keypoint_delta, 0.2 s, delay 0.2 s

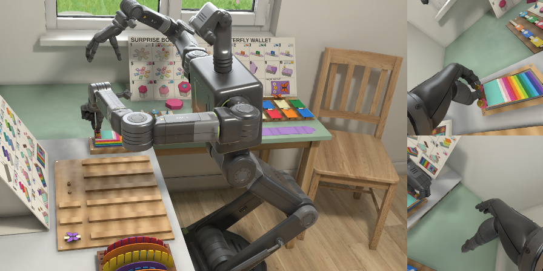R -309 806 1929, 0 100 0, -94 0 -33, 96, tips 15 -12 123, 21 106 124, 4 106 125, -13 107 122, -28 104 102. L -299 989 1700, 0 100 0, 41 0 -91, 8, tips 15 -36 123, 24 -60 125, 7 -58 125, -10 -40 60, -21 -40 54. Base. Camera 1060, 5 50 86, 99 -10 0

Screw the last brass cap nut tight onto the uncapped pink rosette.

R500500500500500499500500499 L499500500484500506518500494t500492497i499507498m500504498r500499497l500499498 B500500500
